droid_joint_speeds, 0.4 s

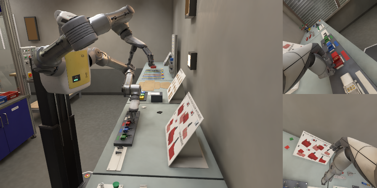R joints 100 47 -59 107 -104 99 -101, 541 -23 1334, 0 0 -100, 100 0 0, 104, tips 9 -10 133, 25 112 135, 7 113 135, -11 113 131. L joints 28 65 -70 132 48 -38 -3, 408 164 892, 2 -4 -100, -23 97 -4, 9, tips 15 -31 134, 17 -66 135, 7 -47 75, -11 -44 68. Torso joints 851. Base. Camera 878 -979 1475, -31 90 -30, 95 32 -3

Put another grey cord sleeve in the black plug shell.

[0.00, 0.00, 0.00, 0.00, 0.00, 0.00, 0.00, 0.00, 0.000, 0.000, 0.000, 0.000, 0.000, 0.000, 0.000, 0.000, 0.000, 0.000, 0.000, 0.000, 0.10, 0.04, 0.05, 0.13, 0.07, -0.11, 0.11, 0.90, 0.002, 0.000, -0.001, 0.000, -0.004, 0.001, -0.002, 0.000, 0.006, 0.000, 0.000, 0.003, 0.000, 0.000, 0.000, 0.000]
